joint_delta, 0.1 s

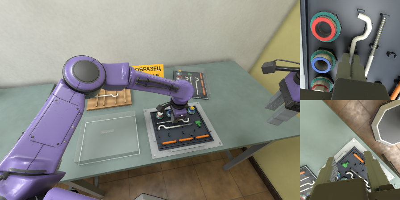R joints 151 60 49 108 80 118 -80, 440 -299 1110, 0 0 -100, -98 20 0, 50. L joints 111 3 55 80 -40 -75 17, 510 -24 878, 1 0 -100, -92 -39 -1, 6. Torso joints 720. Base. Camera 127 17 1434, 65 15 -74, 22 -98 0

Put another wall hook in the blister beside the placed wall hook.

L500501499502498502500510
